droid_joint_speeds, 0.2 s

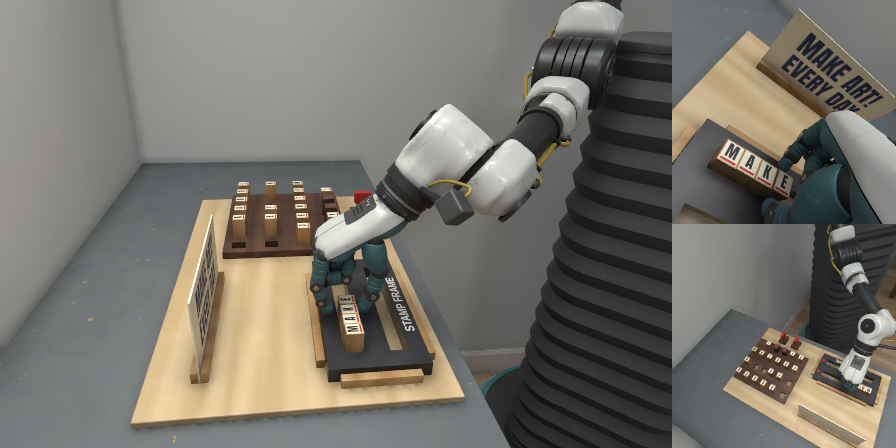R joints 32 -2 48 -35 -58 61, 591 -283 47, 0 -1 -100, 68 -73 0, 15, tips 15 25 124, 16 68 125, 6 43 69, -10 42 60, -22 40 54. Torso joints 448. Base. Camera 968 -14 387, -71 -54 -45, -62 79 3

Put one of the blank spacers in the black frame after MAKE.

[-0.05, -0.01, 0.28, 0.06, -0.19, -0.14, 0.84, 0.000, 0.000, 0.000, 0.000, 0.000, 0.000, 0.000, 0.004, 0.002, 0.000, -0.007, 0.016, 0.006, -0.005, 0.017, 0.000, 0.000, 0.000, 0.00]
